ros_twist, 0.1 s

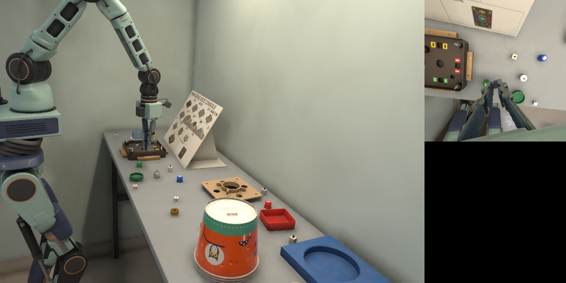R 410 -158 102, 0 0 -100, 18 -98 0, 13. Base. Camera -146 -1307 543, 58 76 -31, 81 -59 7

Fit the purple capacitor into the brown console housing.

twist: {linear: {x: 0.020, y: 0.235, z: -0.019}, angular: {x: 0.00, y: 0.00, z: 0.00}}
gripper: {position: 0.009}
cmd_vel: {linear: {x: 0.000, y: 0.000}, angular: {z: 0.00}}
